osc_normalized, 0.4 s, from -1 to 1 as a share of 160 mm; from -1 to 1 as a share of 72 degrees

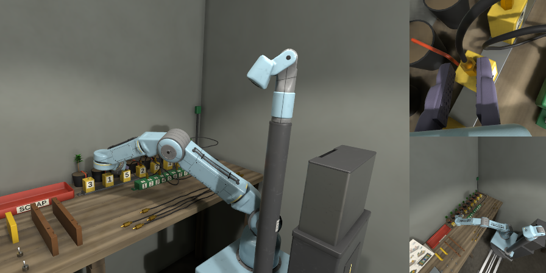R 695 202 78, 50 -71 -49, -82 -58 -1, 24. Base. Camera -342 725 510, 68 -69 -23, -70 -71 5

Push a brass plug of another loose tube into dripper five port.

[-0.117, 0.115, 0.203, 0.000, -0.003, -0.003, 0.33, 0.000, 0.000, 0.000]
